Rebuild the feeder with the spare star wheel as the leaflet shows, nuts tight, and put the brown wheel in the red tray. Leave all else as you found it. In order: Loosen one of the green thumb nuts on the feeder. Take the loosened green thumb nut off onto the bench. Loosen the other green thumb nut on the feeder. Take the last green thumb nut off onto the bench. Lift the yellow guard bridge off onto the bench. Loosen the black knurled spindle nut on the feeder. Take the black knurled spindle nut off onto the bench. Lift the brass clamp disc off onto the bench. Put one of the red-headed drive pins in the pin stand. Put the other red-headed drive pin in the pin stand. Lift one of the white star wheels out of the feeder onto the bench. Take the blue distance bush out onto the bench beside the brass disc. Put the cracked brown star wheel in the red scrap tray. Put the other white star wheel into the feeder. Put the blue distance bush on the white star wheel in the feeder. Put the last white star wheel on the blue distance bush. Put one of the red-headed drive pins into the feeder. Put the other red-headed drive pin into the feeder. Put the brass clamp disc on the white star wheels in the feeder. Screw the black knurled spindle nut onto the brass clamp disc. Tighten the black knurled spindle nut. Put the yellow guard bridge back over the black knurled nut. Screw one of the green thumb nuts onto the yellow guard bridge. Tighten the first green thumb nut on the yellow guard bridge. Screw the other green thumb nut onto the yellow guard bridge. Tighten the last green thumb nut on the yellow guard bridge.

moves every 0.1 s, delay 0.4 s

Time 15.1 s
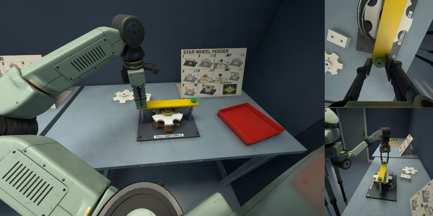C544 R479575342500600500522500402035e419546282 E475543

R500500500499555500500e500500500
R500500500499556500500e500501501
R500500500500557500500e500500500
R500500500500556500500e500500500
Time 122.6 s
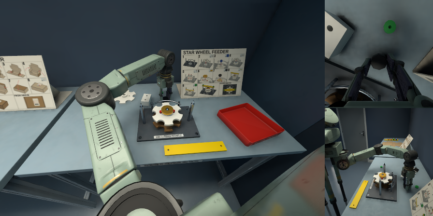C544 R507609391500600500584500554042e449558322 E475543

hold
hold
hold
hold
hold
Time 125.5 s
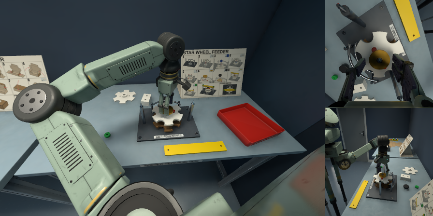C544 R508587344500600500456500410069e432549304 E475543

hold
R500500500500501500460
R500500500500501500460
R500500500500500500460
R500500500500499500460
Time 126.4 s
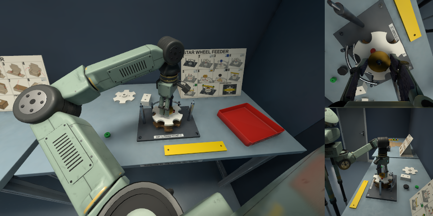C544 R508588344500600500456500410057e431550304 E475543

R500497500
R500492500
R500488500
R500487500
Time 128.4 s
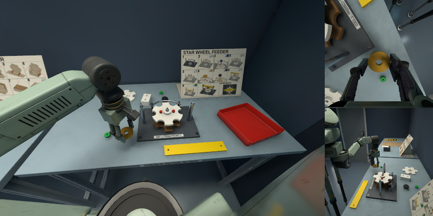C544 R463596315501600500456500410056e409553248 E475543

R500508500
hold
R500500500
hold
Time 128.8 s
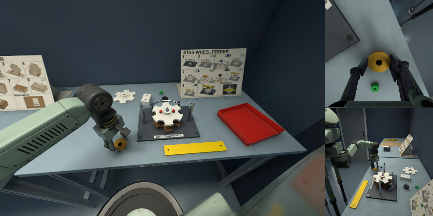C544 R456611312500600500456500410056e408560236 E475543

hold
R500501500500500500510
R500501500500500500509
hold
hold
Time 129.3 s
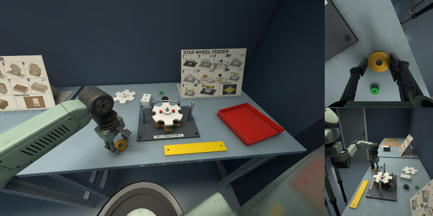C544 R456612312500600500456500410056e407561236 E475543

R500495500
R501486501
R504474503
R509463506
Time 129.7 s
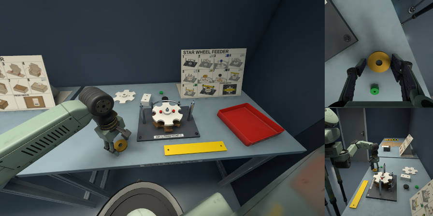C544 R456612312500600500456500410065e407561236 E475543

R516455512
R522451517
R527449521e514462534
R530448522e518460535
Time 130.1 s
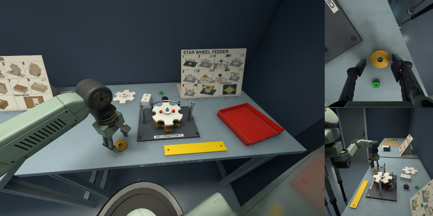C544 R457604313500600500456500410065e408558237 E475543

R533456525e518469540
R539468530e517483553
R544483534e516497564
R548494536e521498565
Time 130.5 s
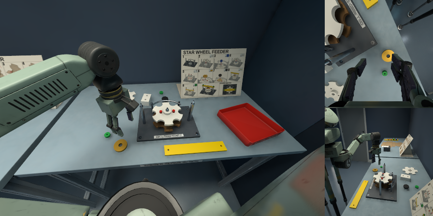C544 R467584320500600500456500410065e412545248 E475543

R547502535e523501559
R541508531e522508552
R529515522e514511536
R516523512
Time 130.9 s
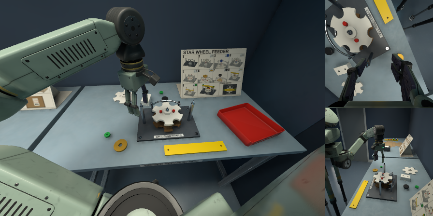C544 R483571333500600500456500410065e420536270 E475543

R506521505
R502511501
hold
R500500500
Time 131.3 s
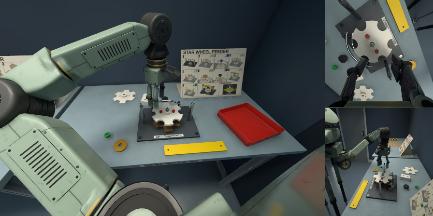C544 R498576344500600499456499410065e428538291 E475543

hold
R499502500500500500460
R500504500500500500460
R500505500500500500460
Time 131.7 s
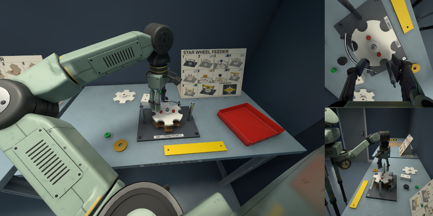C544 R499580344500600500456500410065e428540293 E475543

R500505500500500500462
R500507500
R500510500
R500513500
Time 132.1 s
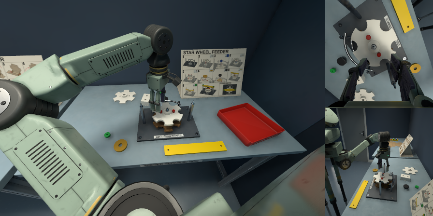C544 R499581344500600500456500410057e428540293 E475543

R499516500500499500500
R499515500
R500512500
R500508500
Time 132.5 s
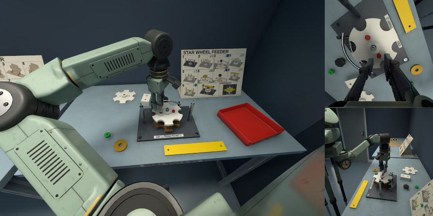C544 R499585344500600500456500410023e427542293 E475543

hold
hold
hold
R500500500500500500477
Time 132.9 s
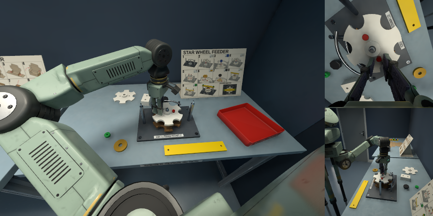C544 R499590344500600500457500410023e426544294 E475543

hold
hold
hold
hold
hold
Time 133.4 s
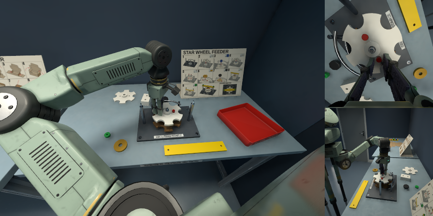C544 R499591344500600500457500410022e426545294 E475543

hold
hold
R500495500
R500486500
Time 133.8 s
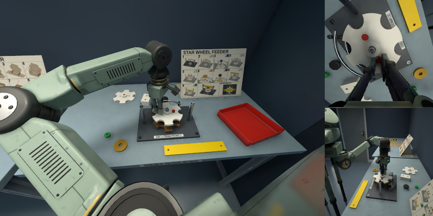C544 R499591344500600500457500410013e426545294 E475543

R500480500
R500478500
R500478500
R501478500
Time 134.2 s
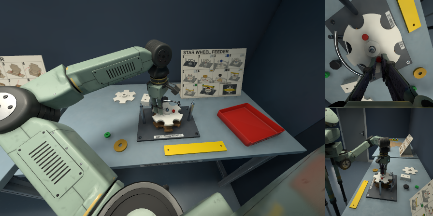C544 R499590344500600500457500410013e426544293 E475543

R500477500500499500500
R499476501500497500500
R496478509500489500500
R491482520500476500500e508491503
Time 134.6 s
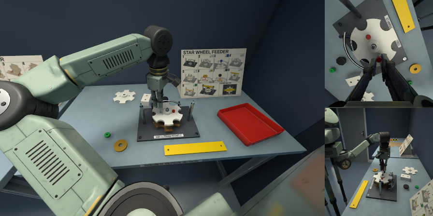C544 R499580344500600500457500410013e428541293 E475543

R485489533500463500500e509496508
R480498544500454500500e509501513
R478505549501450500500e510505517
R477508552501447501500e513502517
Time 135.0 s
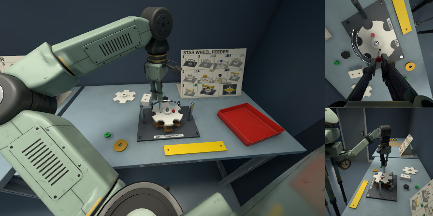C544 R498571347500600500468500405013e430536292 E475543

R476511553501446501500
R476513552501446501500
R477518548502448501500
R481522542502452501500
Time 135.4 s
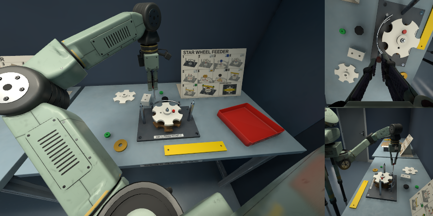C544 R490570365501600499534499406013e434536298 E475543

R486524532501461500500
R492523518501476500500
R497517507501488501500
R499508502
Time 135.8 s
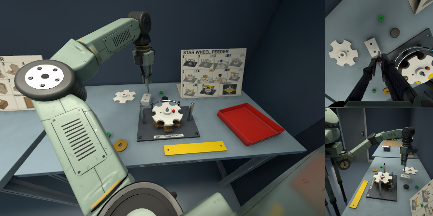C544 R480576386500600499590499456013e442536306 E475543

R500502500
hold
hold
hold
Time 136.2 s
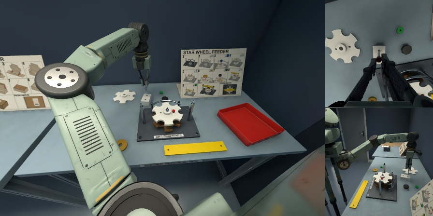C544 R477584393500600500599500487013e444540310 E475543

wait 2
R500501500
R501504499500499500500
R501506499e496507501
R501505500e495510502
R500505500e496510502
R500505500e497507501
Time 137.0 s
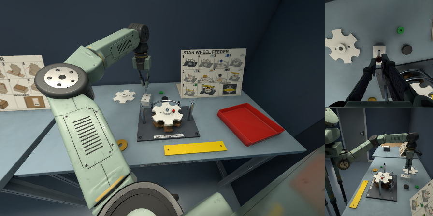C544 R477585393500600500599500487013e444540310 E475543

R500505500
R501504500
R501505500
R500505500
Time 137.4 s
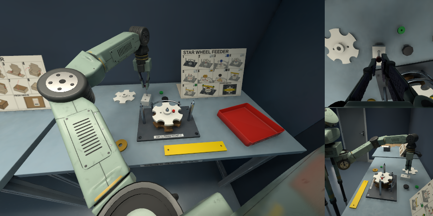C544 R477587393500600500599500488013e443543311 E475543

R500505500
R500505500
R500505500
R499505500
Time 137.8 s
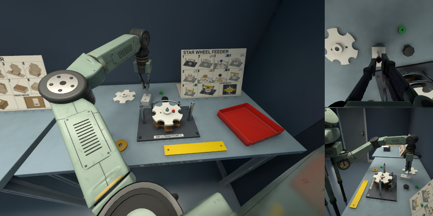C544 R478589393500600500599500488013e442544311 E475543

R499505500
R500505500
R500505500
R500505500
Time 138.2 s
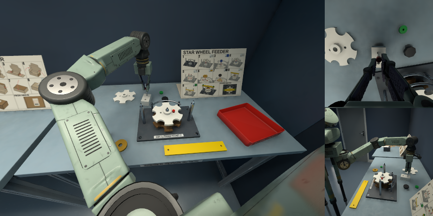C544 R478592393500600500599500488013e441545311 E475543

R500505500
R500504500
hold
hold
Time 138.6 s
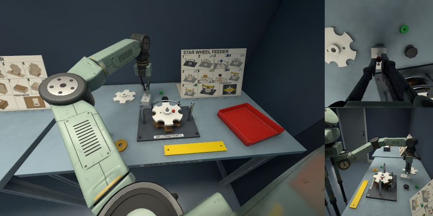C544 R477594393500600500599500488013e441546311 E475543

R500500500500500499510
hold
hold
hold
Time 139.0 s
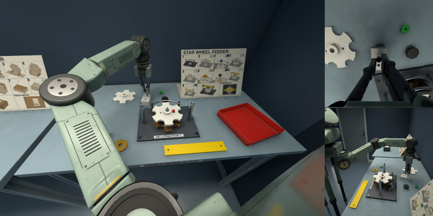C544 R477595393500600500599500488013e440547311 E475543

hold
R500495500
R501486499
R505478494500504500500
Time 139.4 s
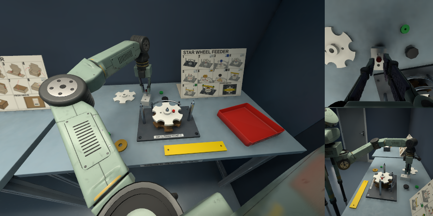C544 R477595393501600500599499488023e440547311 E475543

R511475487500509501500
R520479476500514501500
R530485465500519500500
R537489457500522500500
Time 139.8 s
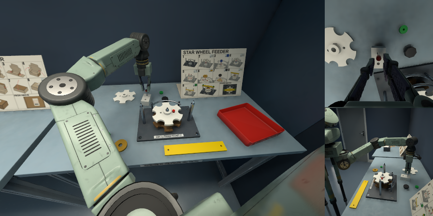C544 R478591392501600500599499487023e441546311 E475543

R540491454500523500500
R541492453499523500500
R541492453499523499500e498499497
R539492454499522499500e499510506
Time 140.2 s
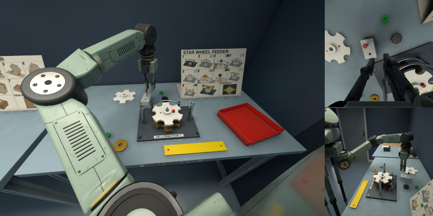C544 R487583381500600501594500465023e440541307 E475543

R538493455499522499500e502511510
R533500462499519500500
R526511471499516500500
R515522483499510500500
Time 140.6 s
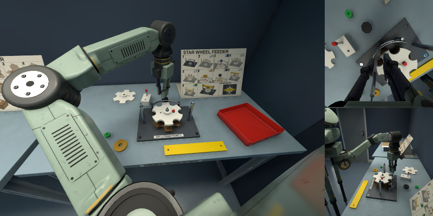C544 R504580361500600501577501436023e438538303 E475543

R507529493
R502525499499501499500
R501517500
R500508500
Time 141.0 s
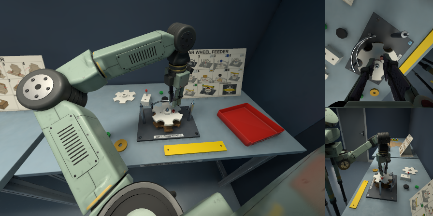C544 R517582347500600501558501419023e438541306 E475543

R500503500
hold
hold
R500500500500500500477
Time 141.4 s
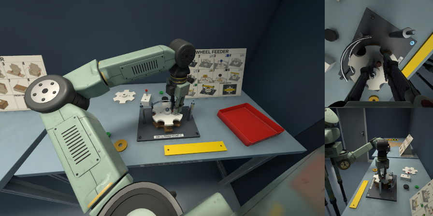C544 R518591346500600500556500417023e437546308 E475543

hold
hold
hold
hold
hold
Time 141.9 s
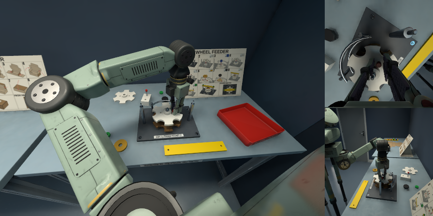C544 R518591346500600500557500417023e437546308 E475543

hold
hold
hold
R500493500
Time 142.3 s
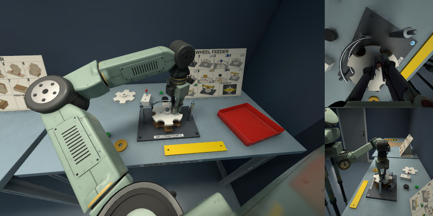C544 R518591346500600500556500417013e437546308 E475543

R500484500
R500477500
R500476500
R500476500
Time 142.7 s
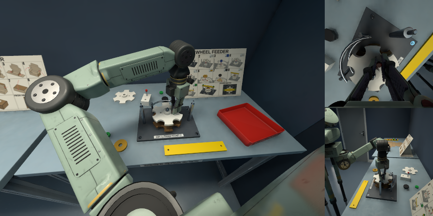C544 R518591346500600500556500417013e437546308 E475543

R500476500
R500474500500498500500
R500471500500496500500
R495471505500492500500
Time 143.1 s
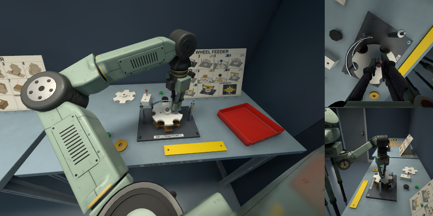C544 R518583346500600500557500418013e438542307 E475543

R487474512499489501500
R476485523499485500500
R466499535500481500500
R457509543501478500500
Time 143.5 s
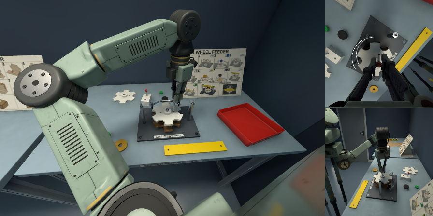C544 R518571346501600500559500419013e441537306 E475543

R454513545501477500500
R454515546501477501500
R454518546501477501500
R457523543501477501500
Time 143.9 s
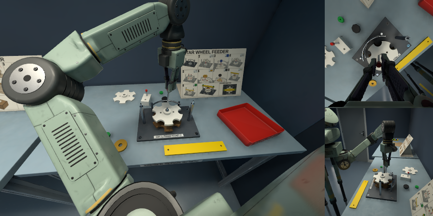C544 R508565355501600499575499434013e441534303 E475543

R461528538501478501500
R473529527501483501500
R485527515501489501500
R496518505501495500500
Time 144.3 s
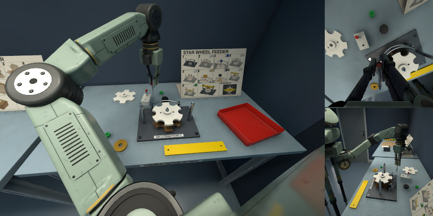C544 R489571374501600499593499462013e439538304 E475543

hold
R500501500
hold
hold
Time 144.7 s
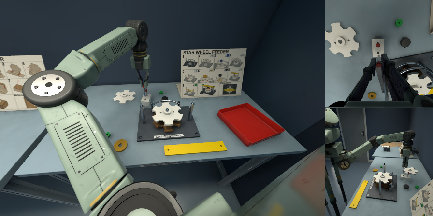C544 R477583386500600499599500487013e439543307 E475543

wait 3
R500503501500501501500
R500505501
R500506501
R500505500
R500505500
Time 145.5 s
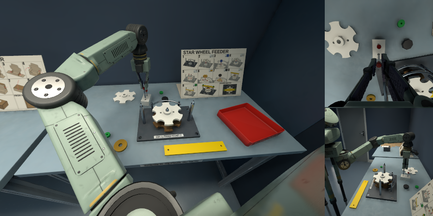C544 R477584386500600500599500488013e438544307 E475543

R500505500
R500505500
R500505500
R500505500
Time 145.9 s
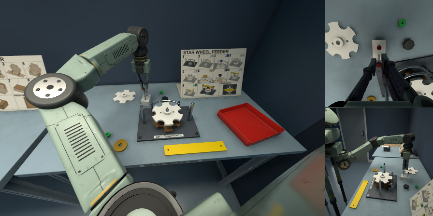C544 R477587387500600500599500487013e438545308 E475543

R500505500
R500505500
R500505500
R500505500
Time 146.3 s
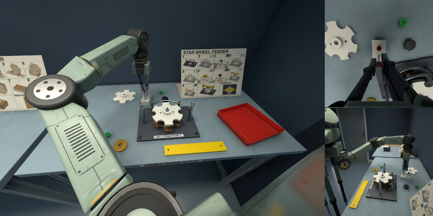C544 R477589387500600500599500487013e437546308 E475543

R500505500
R500505500
R500505500
R499505500
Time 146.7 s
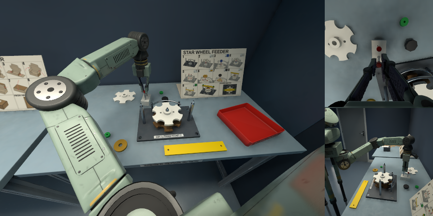C544 R477591387500600500599500487013e437547308 E475543

R499505500
R500504500
hold
hold
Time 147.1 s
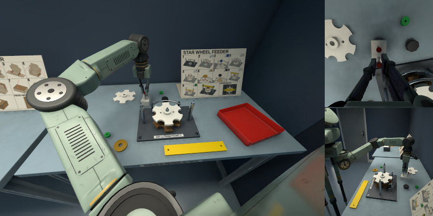C544 R477593387500600500599500487013e436548308 E475543

hold
R500500500500500500536
hold
hold
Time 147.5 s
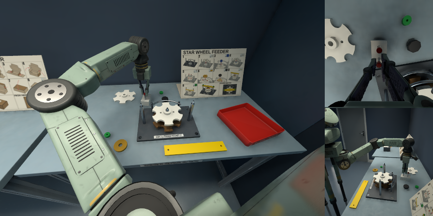C544 R476595387500600500599500487013e436548308 E475543

hold
hold
hold
hold
hold
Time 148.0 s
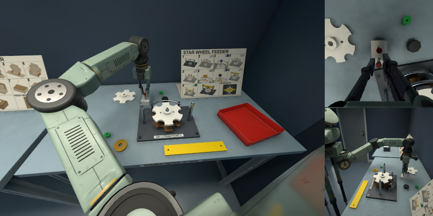C544 R476595387500600500599500487024e436548308 E475543

R500497500
R501489499500501500500
R504480495500505500500
R510474487500515500500
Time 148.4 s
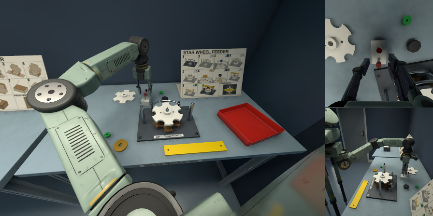C544 R476595387500600500599500487049e436548308 E475543

R518476476500527500500
R528482463500536500500e491499490
R534488454500541500500e489502490
R537491450499543500500
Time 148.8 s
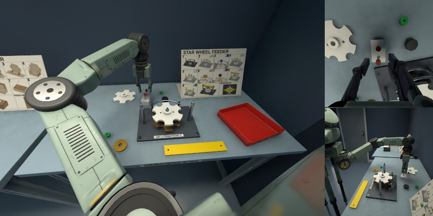C544 R477591386500600500599500484049e436546307 E475543

R538491448499544500500
R537491451499543500500
R535495454498541500500
R528504463498534500500
